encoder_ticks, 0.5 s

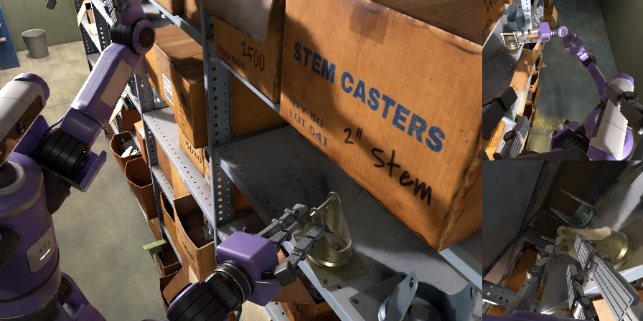R joints 74 46 -21 90 104 -47 -134, 657 27 107, 38 92 -6, 28 -18 -94, 28. L joints 157 91 -52 90 -42 107 -129, 195 191 379, 51 -60 -61, -52 -78 34, 128. Torso joints 538. Camera 723 -506 643, -24 76 -60, 95 30 0
2890,2571,1806,3068,3226,1514,529,28,3836,3079,1460,3067,1568,3271,577,128,538

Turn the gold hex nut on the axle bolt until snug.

2959,2683,1630,3072,3410,1640,454,28,3837,3078,1460,3066,1567,3272,578,128,537
